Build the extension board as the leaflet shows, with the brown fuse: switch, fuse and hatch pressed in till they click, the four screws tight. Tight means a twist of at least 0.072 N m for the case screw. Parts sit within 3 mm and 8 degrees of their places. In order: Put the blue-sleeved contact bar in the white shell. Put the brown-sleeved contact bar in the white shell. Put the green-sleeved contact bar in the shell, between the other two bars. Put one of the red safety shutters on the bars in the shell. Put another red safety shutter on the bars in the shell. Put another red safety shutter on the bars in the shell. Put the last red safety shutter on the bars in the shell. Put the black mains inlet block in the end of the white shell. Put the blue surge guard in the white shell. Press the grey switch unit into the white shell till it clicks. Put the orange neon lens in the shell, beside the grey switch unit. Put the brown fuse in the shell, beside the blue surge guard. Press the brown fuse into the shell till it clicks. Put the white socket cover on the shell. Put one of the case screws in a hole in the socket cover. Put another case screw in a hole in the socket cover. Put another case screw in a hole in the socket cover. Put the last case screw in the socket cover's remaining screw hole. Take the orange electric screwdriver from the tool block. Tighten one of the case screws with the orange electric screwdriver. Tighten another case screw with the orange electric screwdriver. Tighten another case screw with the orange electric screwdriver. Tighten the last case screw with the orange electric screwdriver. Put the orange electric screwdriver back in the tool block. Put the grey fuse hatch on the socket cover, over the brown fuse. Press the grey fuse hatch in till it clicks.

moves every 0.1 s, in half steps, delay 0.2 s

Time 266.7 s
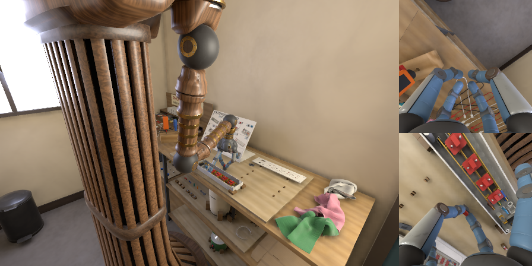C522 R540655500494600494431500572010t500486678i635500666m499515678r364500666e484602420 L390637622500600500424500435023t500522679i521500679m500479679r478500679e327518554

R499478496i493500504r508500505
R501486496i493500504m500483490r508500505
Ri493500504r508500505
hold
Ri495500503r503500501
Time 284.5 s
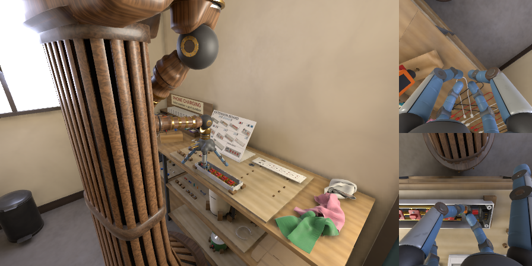C522 R507654497499600499510501599014t500484679i635500667m499518679r363500666e422564443 L390637622500600500424500435023t500522679i521500679m500479679r478500679e327518554

R489464546502482499500t500490500i506500495m501509500r494500495e519526487
R480478580501468497500i509500492r495500496
R476488598501462497500i509500492r495500496
R475494605504460499500i509500492r495500496
R475500605504460499500i503500497r495500496e532506540
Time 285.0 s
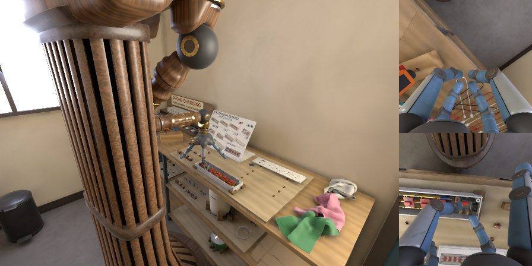C522 R505647507500600499497501600032t500474679i638500664m500526679r361500663e425567442 L390637622500600500424500435023t500522679i521500679m500479679r478500679e327518554

R475500605504460499500i505500496r496500496e529500545
R474502603506460498500i505500496e532496548
R476504603506460498500i503500497
R476508603506460498500i503500497
R477514596506464498500
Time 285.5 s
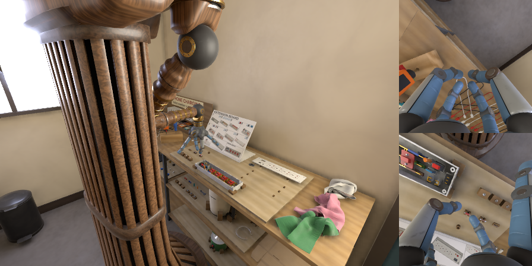C522 R498647537502600500461501592033t500474679i643500660m500527679r356500659e434568453 L390637622500600500424500435023t500522679i521500679m500479679r478500679e327518554

R484520568504476499500
R492522535504488499500
R497516514
R499506503504498501500
hold
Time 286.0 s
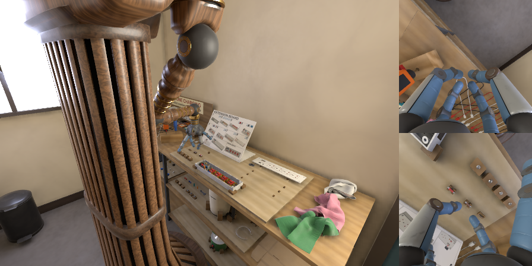C522 R493652558504600501438502578033t500474679i645500658m500527679r354500658e443566464 L390637623500600500424500435023t500522679i521500679m500479679r478500679e327518554

hold
hold
hold
hold
R495510491
R491522486
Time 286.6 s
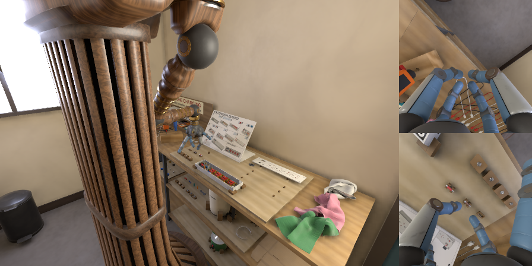C522 R493653559504600503437500577033t500474679i646500658m500527679r354500658e443567464 L390637622500600500424500435023t500522679i521500679m500479679r478500679e327518554

R493530488
R497532492
R501526497
R501516497
R499506498
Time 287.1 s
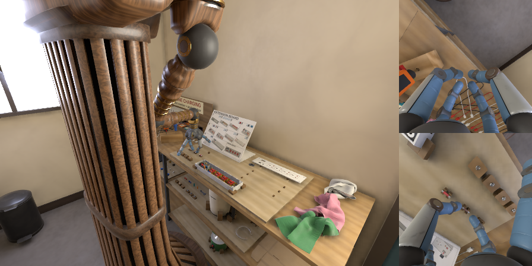C522 R491659557504600503437500578033t500474679i646500658m500527679r354500658e444569462 L390637622500600500424500435023t500522679i521500679m500479679r478500679e327518554

hold
hold
Rt500503500m500497500
Rt500505500m500495500
Rm500495500
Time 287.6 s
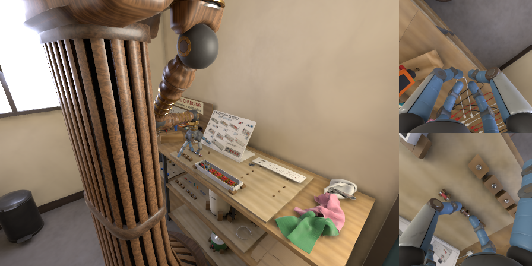C522 R491661557504600503437500578033t500474679i646500658m500527679r354500658e445569462 L390637622500600500424500435023t500522679i521500679m500479679r478500679e327518554

Rt500505500m500494500
Rt500505500m500494500
Rt500502500m500497500
Rt500502498i498500502m500495497r502500502
Ri493500506r506500505
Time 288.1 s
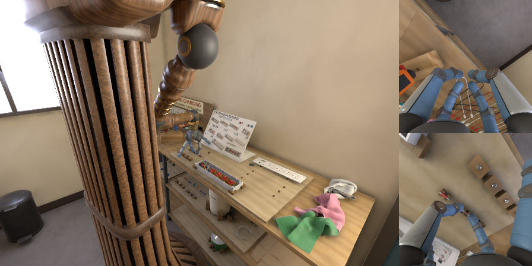C522 R491661557504600503437500578022t500480680i646500658m500521680r354500658e445569462 L390637622500600500424500435023t500522679i521500679m500479679r478500679e327518554

Rt500505498m500492497r507500506
Rt500506498i493500506m500494497r508500506
Ri494500504m500494498r508500506
R501494496
R501488496
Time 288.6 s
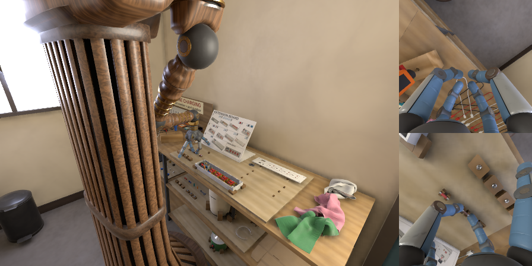C522 R491661557504600503437500578021t500480679i639500664m500520680r362500664e445569462 L390637622500600500424500435023t500522679i521500679m500479679r478500679e327518554

R499480498i497500502m500492496r503500502
R499474498
R499472498
R499476498
R501484497
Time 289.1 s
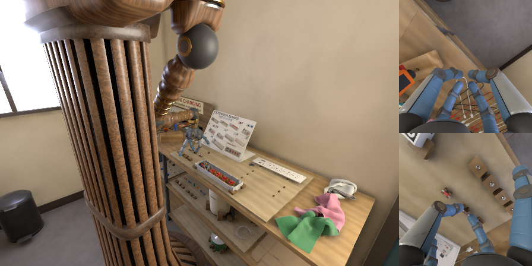C522 R491657557504600503437500578021t500480679i633500668m500520680r368500668e443569462 L390637622500600500424500435023t500522679i521500679m500479679r478500679e327518554

hold
hold
hold
R505486485
R511474466
R524476438
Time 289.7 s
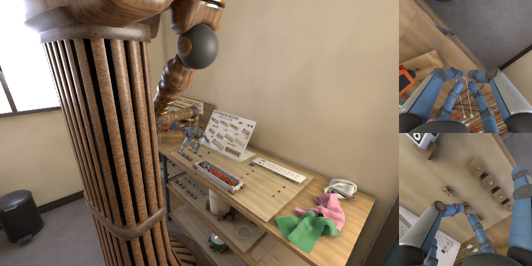C522 R491655557504600503437500577021t500480679i632500668m500520680r368500668e442568462 L390637622500600500424500435023t500522679i521500679m500479679r478500679e327518554

R534484413
R541492402
R542498399
R541502398
R541504398e495524446
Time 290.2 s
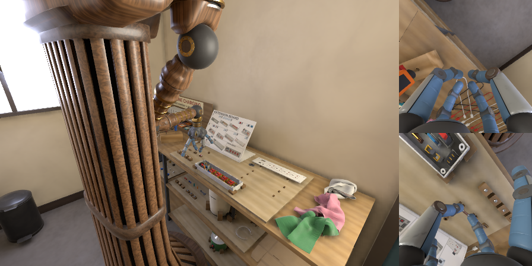C522 R498650540504600504437499577021t500480679i632500668m500520680r368500668e438574450 L390637622500600500424500435023t500522679i521500679m500479679r478500679e327518554

R540508400
R537512408
R527518433
R515522460
R508518482
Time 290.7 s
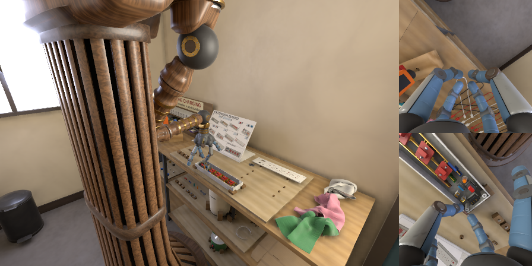C522 R509651514504600505437499577021t500480679i632500668m500520680r368500668e437581433 L390637622500600500424500435023t500522679i521500679m500479679r478500679e327518554

R503508490
hold
hold
hold
R499504498
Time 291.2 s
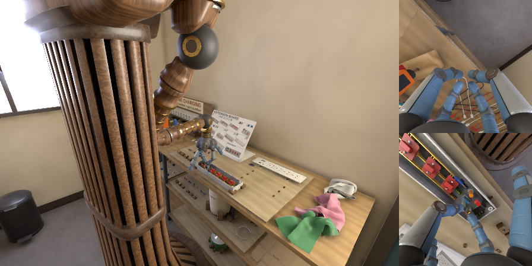C522 R512655509504600503437500577021t500480679i632500668m500520680r368500668e438583430 L390637622500600500424500435023t500522679i521500679m500479679r478500679e328518554

R499510498t500503499m500494498
R501508497t500501499m500498499
Rt500499500m500501500
hold
Rt500498500m500502500
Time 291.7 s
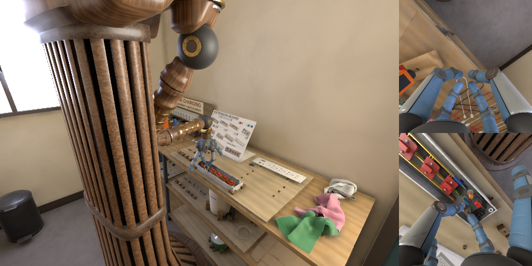C522 R512656509504600503437500577022t500479679i632500668m500521680r368500668e438583429 L390637622500600500424500435023t500522679i521500679m500479679r478500679e327518554

Rt500498500m500503500
Rt500496500m500504500
Rt500497500m500505500
Rt500499500i505500497m500503500r495500497
Ri509500494m500500499r491500494
